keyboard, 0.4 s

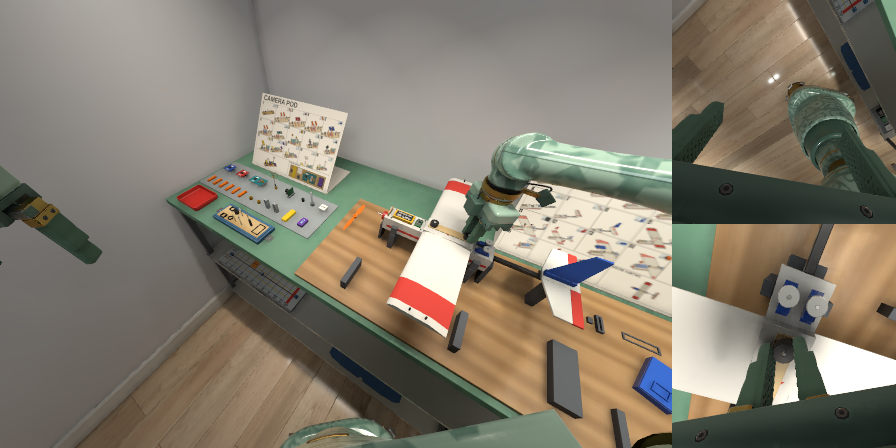R 330 414 363, 0 100 1, -1 1 -100, 19. L -379 234 165, 0 100 0, 99 0 14, 110. Base. Head -8 46. Camera 564, 0 72 69, 100 0 0

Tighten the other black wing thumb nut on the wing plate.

R> w1 z11
